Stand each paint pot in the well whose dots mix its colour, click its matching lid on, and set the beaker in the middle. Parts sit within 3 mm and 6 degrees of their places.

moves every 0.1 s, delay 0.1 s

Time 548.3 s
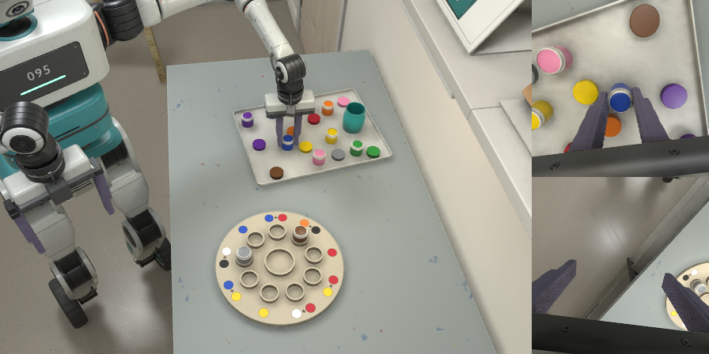C551 R411702385500600500579500561128e337647377 L517772505501600500401501487035e477679564

L500486499
L499479494
L496476487
L493481473
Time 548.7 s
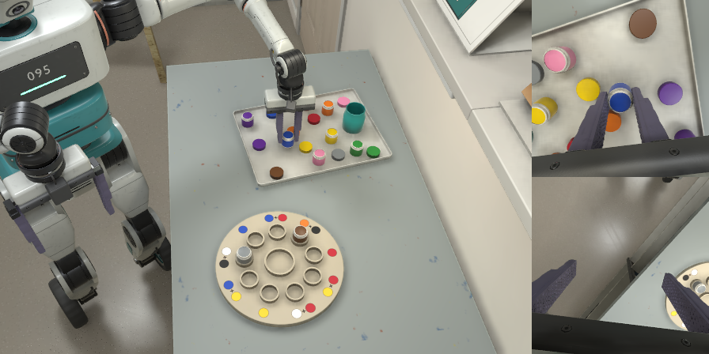C551 R411702385500600500579500561128e337647377 L516765503501600500401501487035e477679565

L490489460
L488494453
L488495450
L487496449
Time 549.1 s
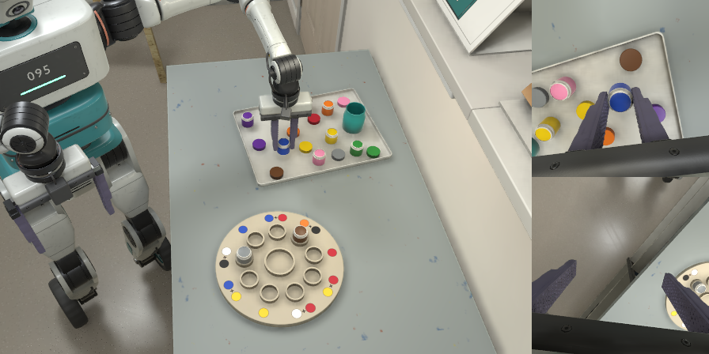C551 R411702385500600500579500561128e337647377 L512761488501600500401501487035e483676555

L487496448
L487496449
L487495449e510490453
L487496449
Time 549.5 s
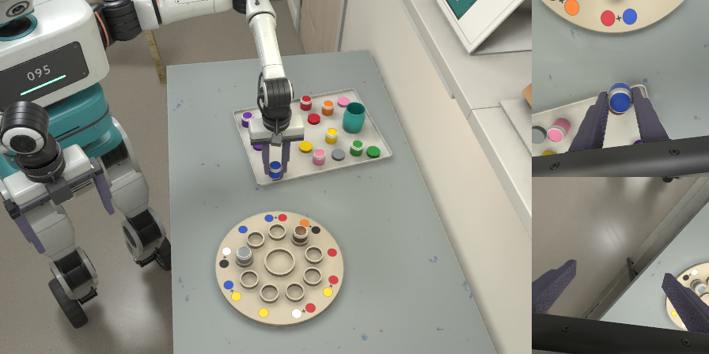C551 R411702385500600500579500561128e337647377 L506759466500600500401501487035e490672536

L487496449
L487496449
L488496450
L488496453
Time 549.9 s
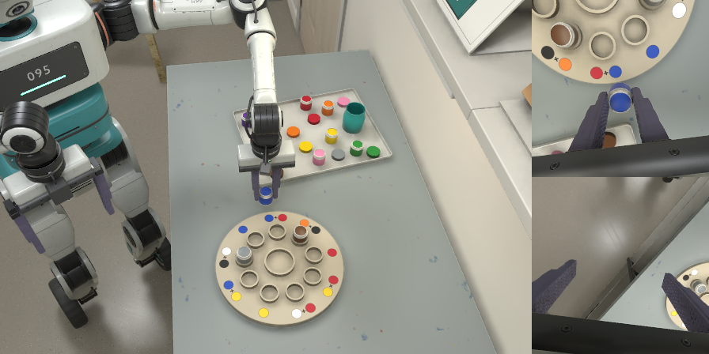C551 R411702385500600500579500561128e337647377 L500757443500600500401500487035e491669515

L489499458
L492506468
L495513479
L498512489
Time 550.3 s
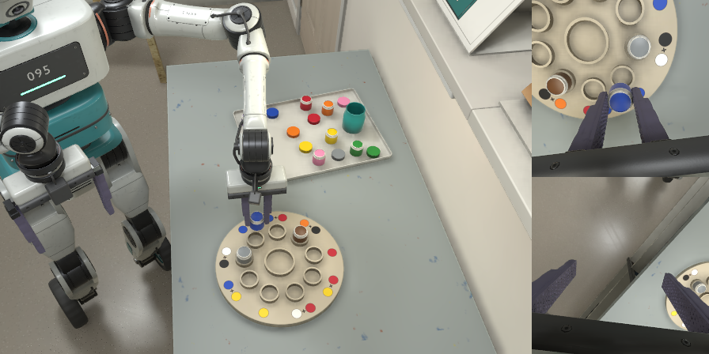C551 R411702385500600500579500561128e337647377 L495758425500600501401500487035e488670497

L500509497
L500505500
hold
hold
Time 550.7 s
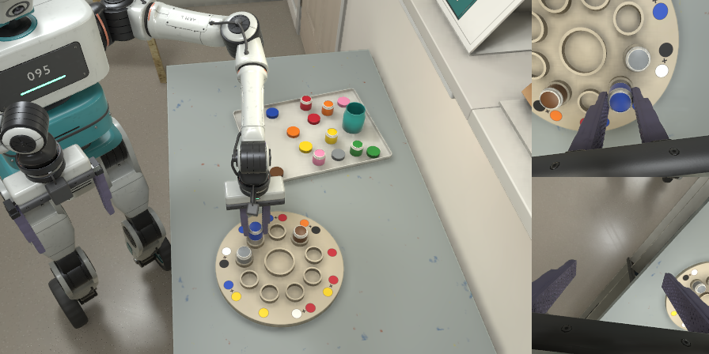C551 R411702385500600500579500561128e337647377 L494762423501600500401501487035e487673494

hold
L500502500
L500505500
L500508501
L501509501
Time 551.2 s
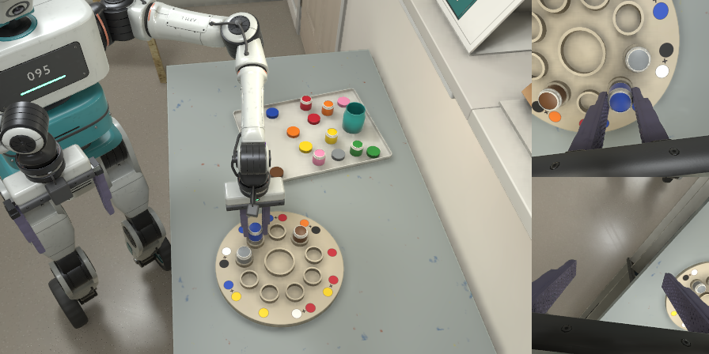C551 R411702385500600500579500561128e337647377 L494764423500600500401500487035e487674494

L501510500
L500509499
L500507500e499499497
L500505500500500500510e499498497
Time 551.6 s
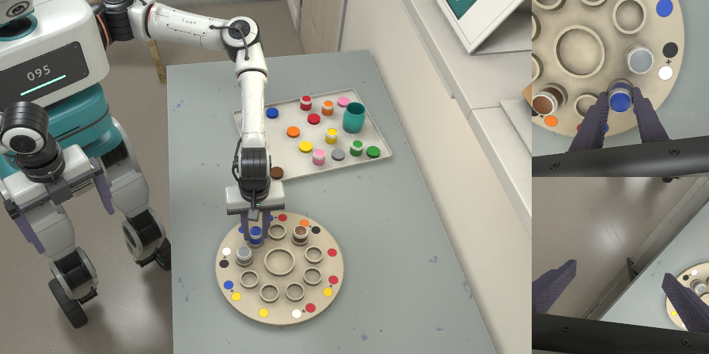C551 R411702385500600500579500561128e337647377 L494768423500600500401500487035e487675493

L500502500500500501508e500502500
Le500501499
hold
hold
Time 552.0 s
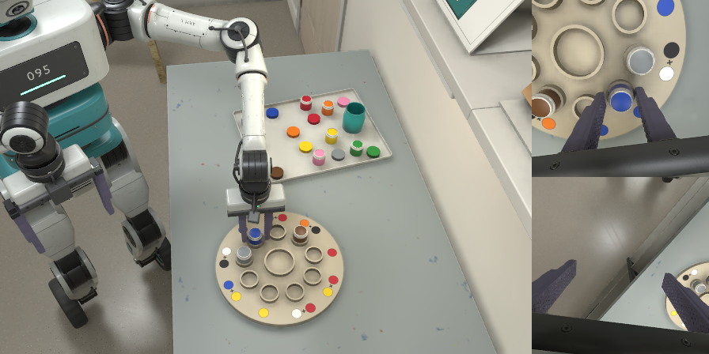C551 R411702385500600500579500561128e337646377 L494769423500600500401500487045e487675493

hold
L500500500
hold
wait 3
L500494500
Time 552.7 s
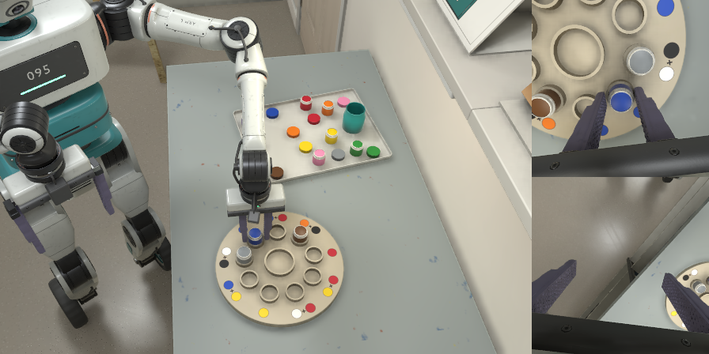C551 R411702385500600500579500561128e337646377 L494769423500600500401500487043e487675493

L500486500
L501477502500499500500
L504473505500499500503
L514477515498497499500
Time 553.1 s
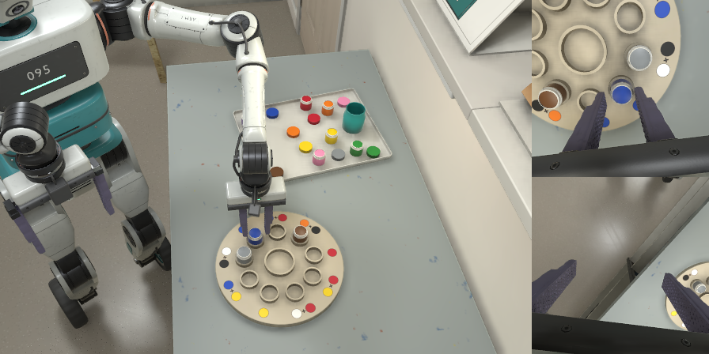C551 R411702385500600500579500561128e337646377 L495761423500600500401500486043e487672494

L525486527497494499500
L532494535496492499500
L535499538495491499500
L536501539495491499500
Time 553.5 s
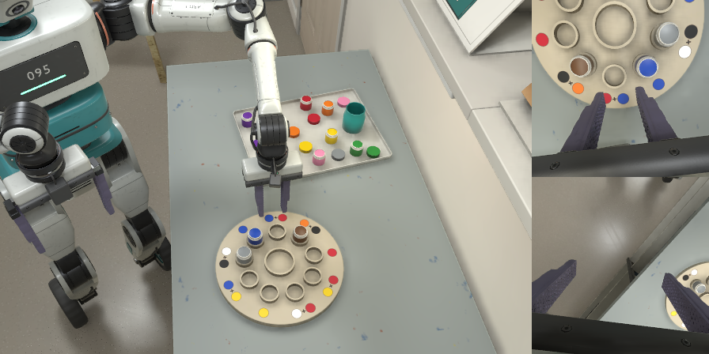C551 R411702385500600500579500561128e337646377 L506756435502600494403500477046e490669508

L536502539495491499500
L536502539496490498500
L536502539496491498500
L536501539496491498500
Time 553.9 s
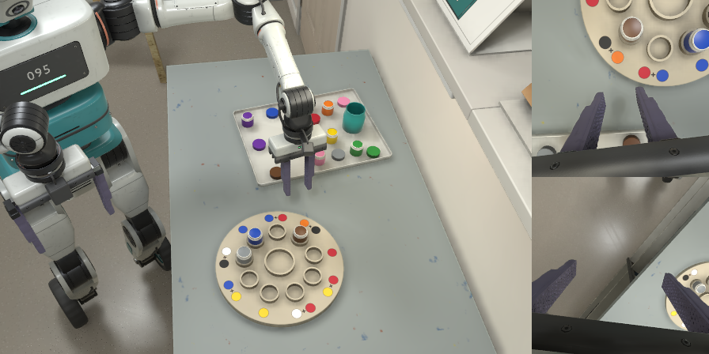C551 R411702385500600500579500561128e337646377 L524756454506599487408500462046e491672530

L536501540496491498500e494503529
L536501539496491497500e493502527
L536501539496490497500e493504524
L536502539496490497500e493504521
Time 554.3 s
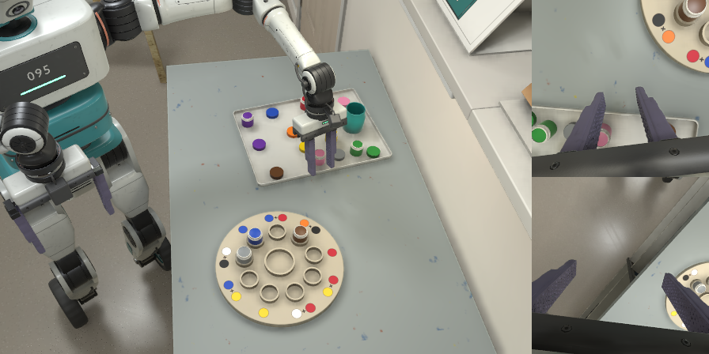C551 R411702385500600500579500561128e337647377 L541757472511598481414500449046e488674542

L536502540496491497500
L537501540496491497500
L537502539496491496500
L533505536497492496500
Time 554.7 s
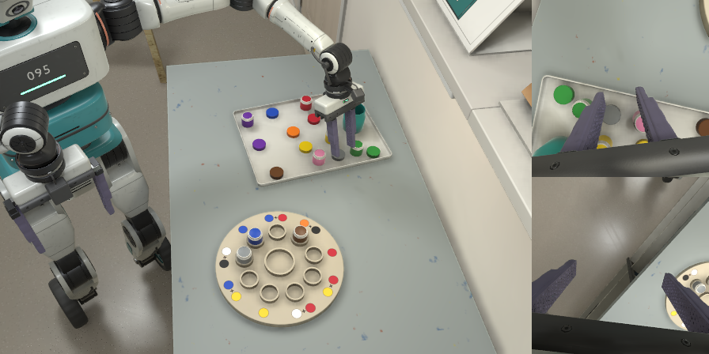C551 R411702385500600500579500561128e337646377 L555758487517596477421500439046e487676547

L529508531497492497500
L520515520498495498500
L510520510499498498500
L504517504500499499500
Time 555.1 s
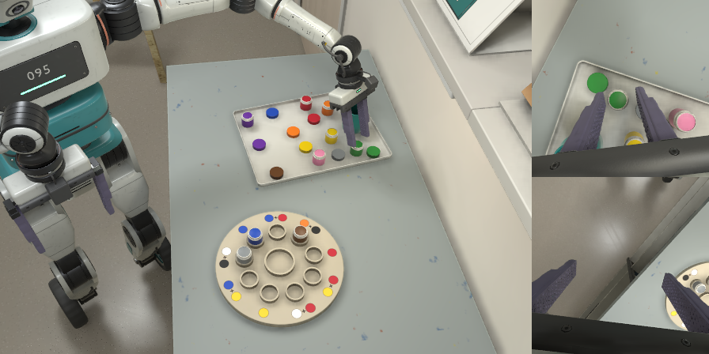C551 R411702385500600500579500561128e337646377 L566763498523594475427500432046e486678548

L501511502
L500506500
hold
hold
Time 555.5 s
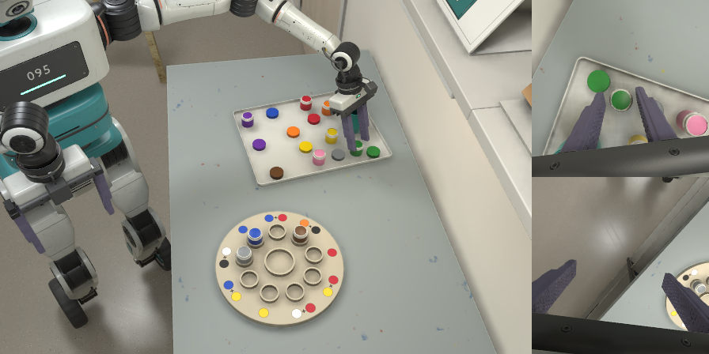C551 R411702385500600500579500561128e337646377 L567767499523594475427500431046e487680547

hold
L500504499
L500509499
L500510500
L500508500
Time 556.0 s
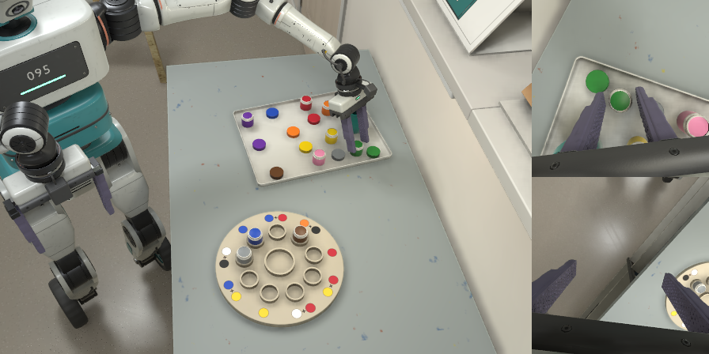C551 R411702385500600500579500561128e337646377 L567770498523594475427500431046e487680545

hold
hold
L500500500500500500484
hold
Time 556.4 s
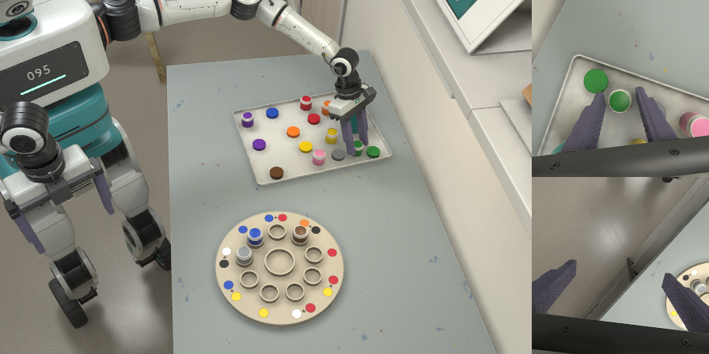C551 R411702385500600500579500561128e337646377 L567771498523594475427500431046e487681545

hold
hold
hold
L500500500500500500493
L500500500500500500504
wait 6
L500493500
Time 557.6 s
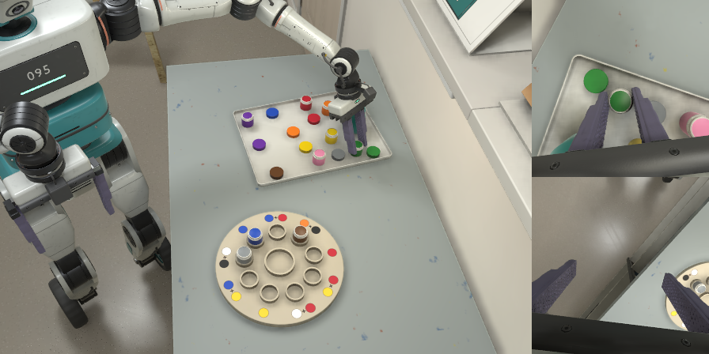C551 R411702385500600500579500561128e337646377 L567771498523594475427500431035e487681545

L500486499
L498477497
L495473493
L486476481500501500500
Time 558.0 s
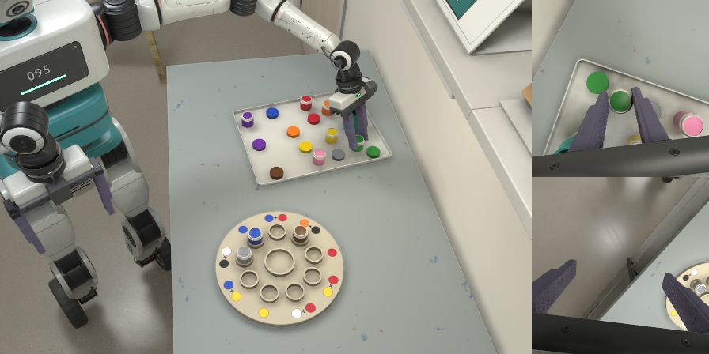C551 R411702385500600500579500561128e337646377 L566764498524594475427500431035e487679547

L478484468500502500500
Re499500500 L473490459500503500500e500493499
L470494457e502492494
L469496456500502500500
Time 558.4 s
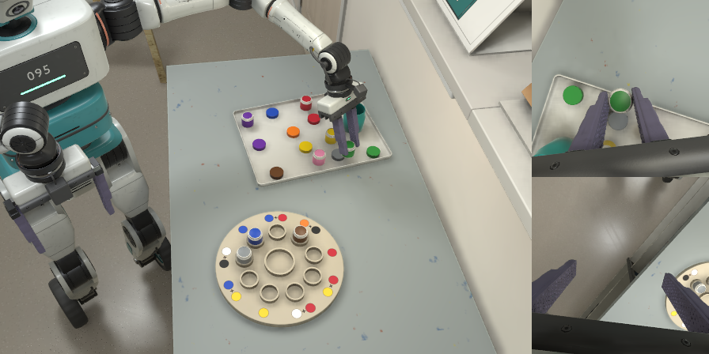C551 R411702385500600500579500561128e337646377 L554757481523594475425501433035e486675549

L468497455500503501500
L469496455500503501500
L469496455500503500500
L469496456499503500500
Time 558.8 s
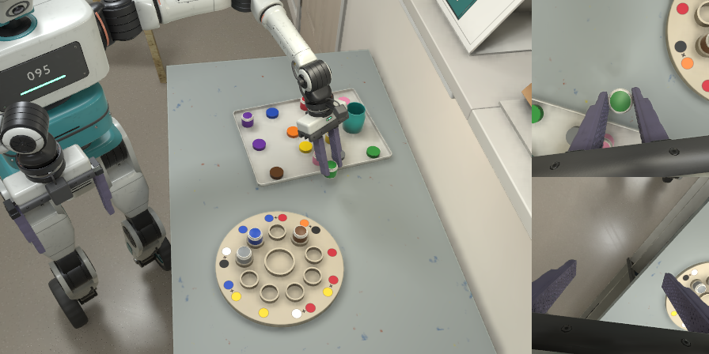C551 R411702385500600500579500561128e337646377 L542755464522594474423501436035e488674544

L469495456499503501500
L469495455500503501500e506493472
L469496455500503500500e505490469
L469496456
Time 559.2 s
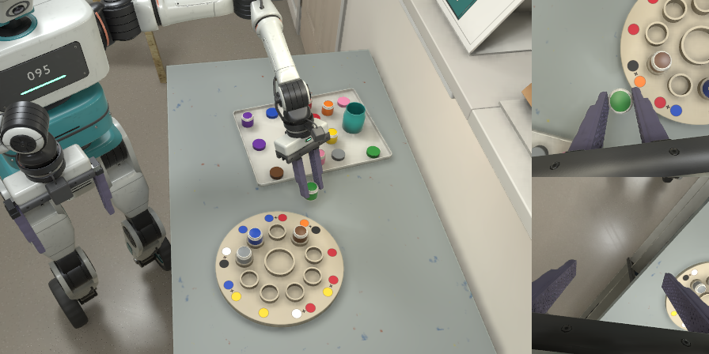C551 R411702385500600500579500561128e337646377 L528754444521594473420500440035e490672533

L470495456499502500500
L469495456500503500500
L469496455500503500500
L470496455500503500500
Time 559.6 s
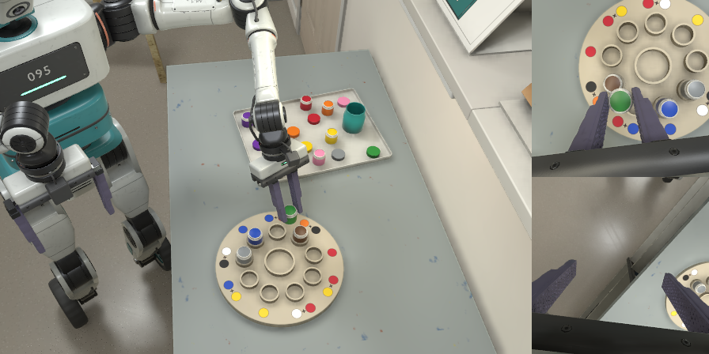C551 R411702385500600500579500561128e337647377 L512752422520594472418500443035e491669513

L470495456499503500500
L469495456499502500500e492495460
L469497457500502500500e489496458
L473504461500503500500e488501461
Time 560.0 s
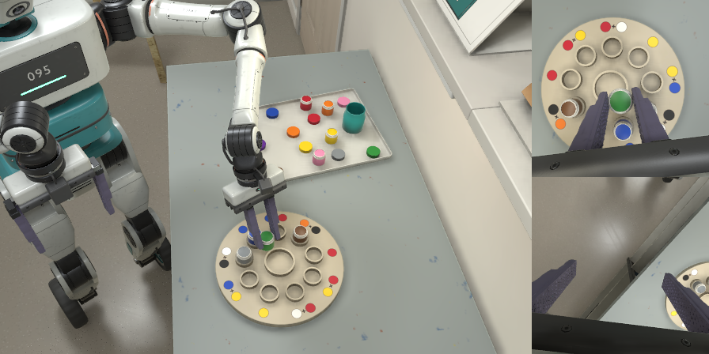C551 R411702385500600500579500561128e337647377 L500750405519594472416500446035e488668500

L478512468
L487519481499501500500
L495523493
L500520499
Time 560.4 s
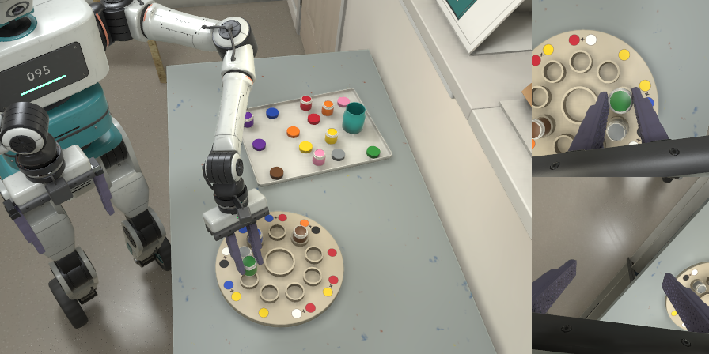C551 R411702385500600500579500561128e337646377 L491758394518594471415500448035e483672485

L501512500
L500505500
hold
hold
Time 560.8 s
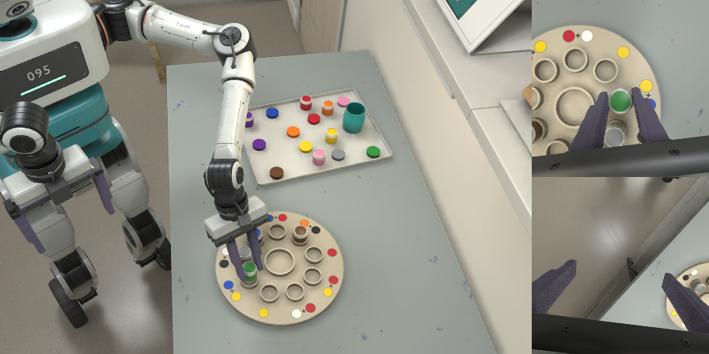C551 R411702385500600500579500561128e337646377 L491761394518594471415500448035e483673485

L500502500
L500505500
L500508500
L500510501
L500511501
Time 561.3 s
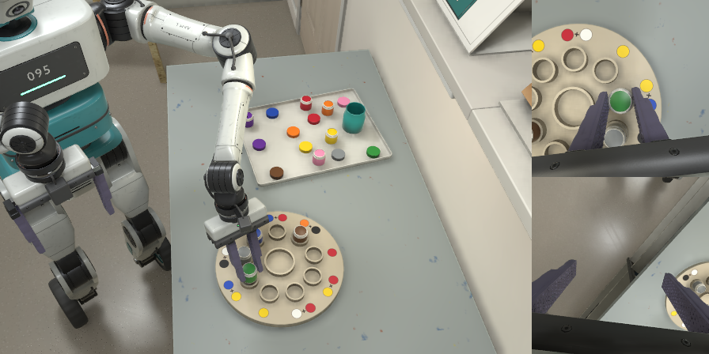C551 R411702385500600500579500561128e337646377 L491763394518594471415500448035e483674484

L500509500
L500507500
L500505500500500500510
L500503500500500500508
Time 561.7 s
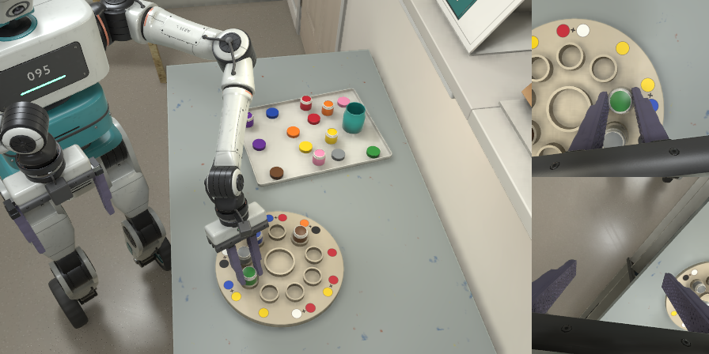C551 R411702385500600500579500561128e337646377 L491767394518594471415500448035e483677484

hold
hold
hold
hold
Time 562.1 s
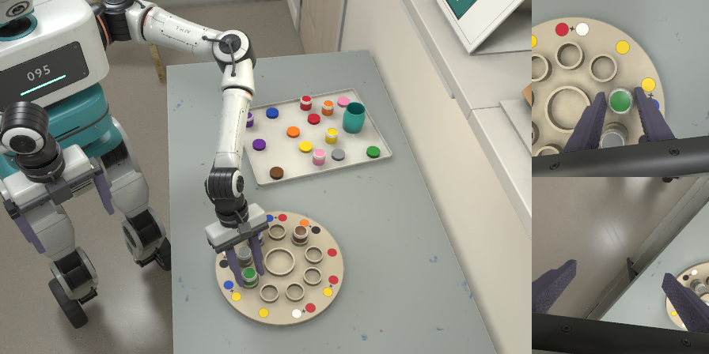C551 R411702385500600500579500561128e337646377 L491768394518594471415500448043e483677484

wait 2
L500493500
L500486500
L501477502
L503473507500500500503
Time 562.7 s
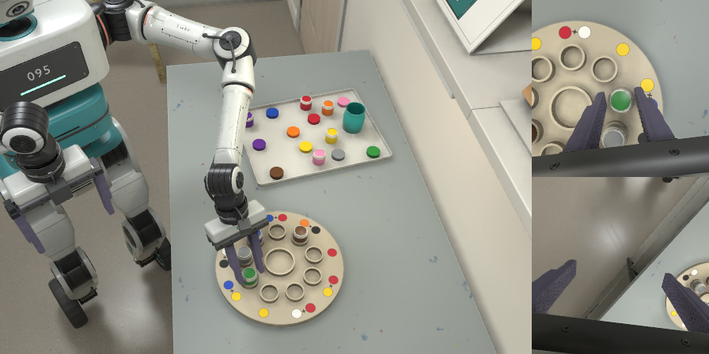C551 R411702385500600500579500561128e337647377 L492762394518594471415500448043e483674485

L510477520
L517486534
L521494544
L522500548e511496546
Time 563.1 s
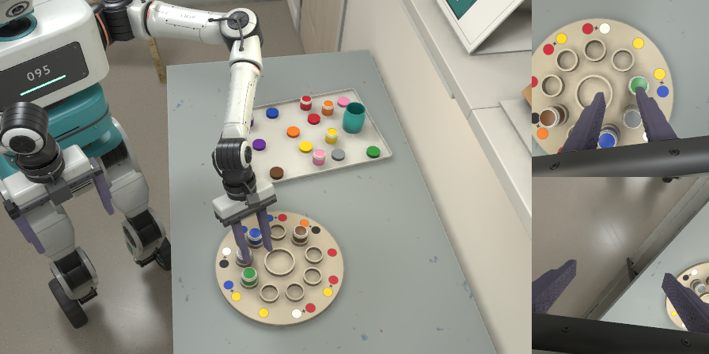C551 R411702385500600500579500561128e337647377 L497755405518594471415500448046e487670494

L523502548e508498546
L523502548e504499546
L523502549
L523501549
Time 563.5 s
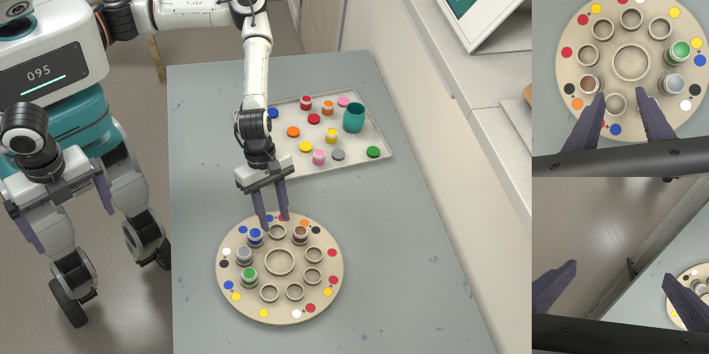C551 R411703385500600500579500561128e337647377 L507756426518594470415500448046e491669515

L523501548
L523502549
L523502549
L523502548
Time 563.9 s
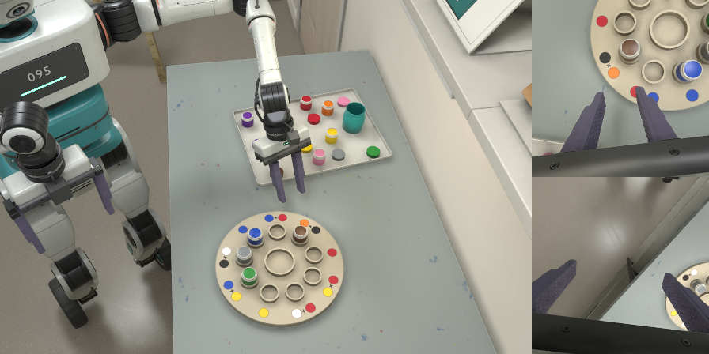C551 R411702385500600500579500561128e337647377 L518756448518594470415500448046e490672536

L523502548e488504533
L524502548
L524501548
L523502549
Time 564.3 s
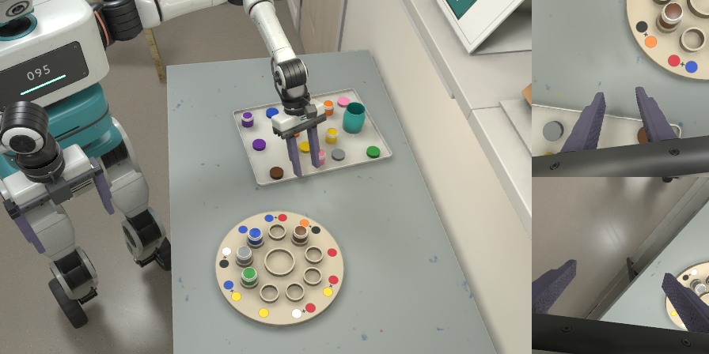C551 R411702385500600500579500561128e337646377 L529757469518594470415500448046e484675552

L523501549
L523502549
L523502548
L523502547
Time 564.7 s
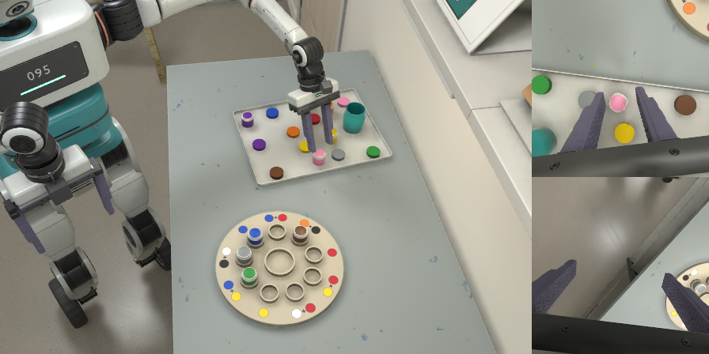C551 R411702385500600500579500561128e337646377 L539757490518594470415500448046e478678563

L522505544
L519508539
L513515526
L507521514
